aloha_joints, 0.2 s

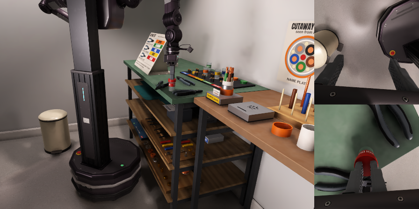R joints 27 129 -132 114 7 10 144, -84 -526 926, 0 -1 -100, -98 -21 0, 12. L joints 72 81 -117 133 -55 -32 103, 230 283 877, 0 0 -100, -50 -87 0, 75. Torso joints 828. Base. Camera -1145 -883 1187, 87 36 -35, 39 -92 2
[1.252, 1.406, -2.048, 2.325, -0.968, -0.555, 1.803, 0.68, 0.476, 2.254, -2.298, 1.996, 0.122, 0.170, 2.517, 0.11, 0.828, 0.000, 0.000, 0.000]

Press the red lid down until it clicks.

[1.256, 1.404, -2.044, 2.335, -0.983, -0.558, 1.820, 0.68, 0.494, 2.226, -2.310, 1.980, 0.122, 0.164, 2.523, 0.11, 0.827, 0.000, 0.000, 0.000]
